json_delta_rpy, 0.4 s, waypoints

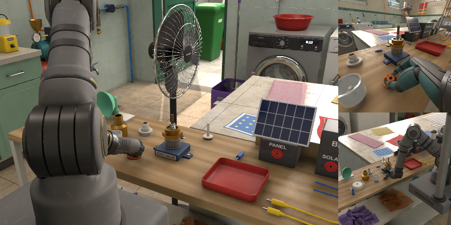R 435 181 16, 59 33 -74, 48 -88 -1, 9, tips 13 24 104, 13 54 105, 6 38 53. Base. Camera -226 -348 494, 79 48 -39, 51 -86 -2

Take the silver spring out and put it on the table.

{"arm": {"position": {"x": -8.6, "y": -17.7, "z": 51.1}, "rotation": {"roll": -0.1, "pitch": 0.0, "yaw": -0.2}, "grip": 0.25, "thumb": {"thumb_x": 0.0, "thumb_y": -7.5, "thumb_z": 0.0}, "index": {"index_x": 0.0, "index_y": 8.3, "index_z": 0.0}, "middle": {"middle_x": 0.0, "middle_y": -1.9, "middle_z": 6.6}}, "base": {"forward": 0.1, "left": -0.2, "turn_left": 0.0}}
